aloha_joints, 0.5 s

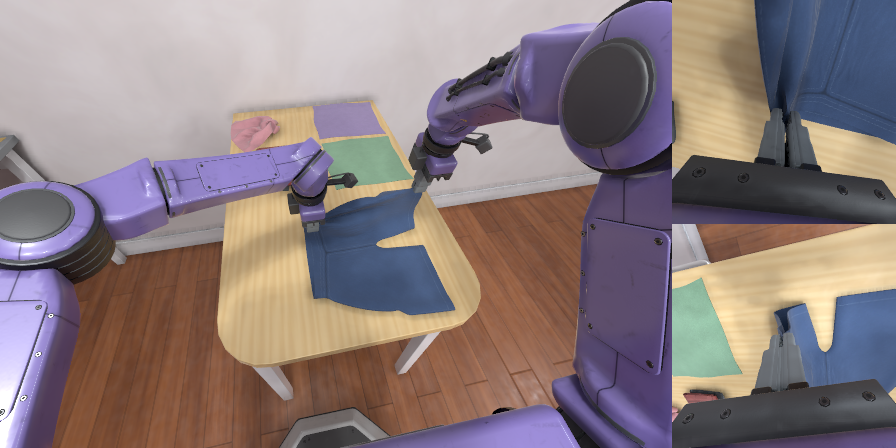R joints 148 -3 -10 94 28 -54 -92, 573 -292 943, 17 1 -99, -99 -2 -17, 2. L joints 105 6 68 75 76 85 -47, 559 -32 872, 17 0 -99, -99 -1 -17, 8. Torso joints 671. Base. Head -10 50. Camera 130 -14 1383, 63 -11 -77, -18 -98 0
[1.839, 0.101, 1.195, 1.316, 1.334, 1.481, -0.827, 0.08, 2.579, -0.060, -0.180, 1.633, 0.487, -0.934, -1.611, 0.02, 0.671, 0.000, 0.000, 0.000, -0.176, 0.871]

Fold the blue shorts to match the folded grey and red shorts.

[1.826, 0.089, 1.192, 1.281, 1.340, 1.482, -0.851, 0.08, 2.551, -0.058, -0.180, 1.600, 0.489, -0.946, -1.602, 0.02, 0.671, -0.077, 0.000, 0.001, -0.177, 0.871]
